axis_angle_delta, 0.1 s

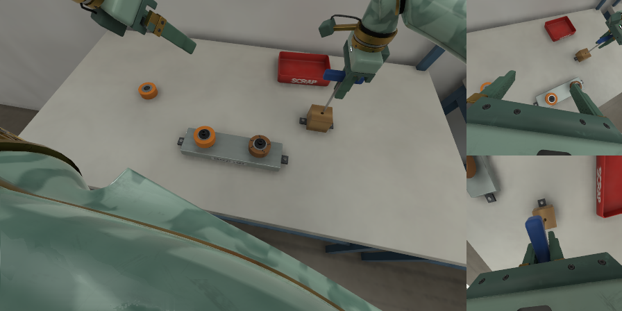R 586 -26 984, 0 -2 -100, 96 29 -1, 18. L 399 314 1129, 60 -23 -77, -31 -95 4, 110. Base. Camera 125 31 1348, 41 22 -88, 47 -88 0

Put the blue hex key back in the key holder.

right position: 0.1 0.0 -0.4; rotation: 0.26 -0.03 0.96 0.1; gripper: 0.0
left position: 0.0 0.0 0.0
